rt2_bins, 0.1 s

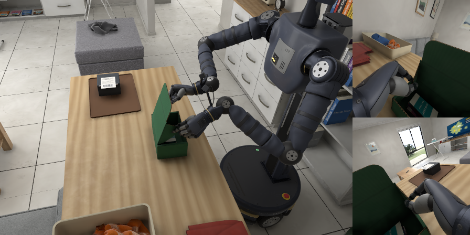R 621 -33 142, 74 46 -48, 59 -80 13, 0, tips 21 40 124, 16 54 126, 6 45 63, -10 43 56, -22 42 50. L 625 147 144, 67 -41 -62, -59 -80 -11, 0, tips 21 -40 124, 15 -59 127, 6 -45 63, -10 -43 56, -22 -42 51. Base. Camera 837 919 927, -20 -72 -67, -97 24 3

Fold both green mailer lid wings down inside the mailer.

0 126 128 123 131 118 126 255 128 128 128 128 128 128 128 128 128 128 128 128 128 128 128 125 128 121 128 120 128 255 127 128 127 129 128 127 128 128 128 128 128 128 128 128 128 128 128 128
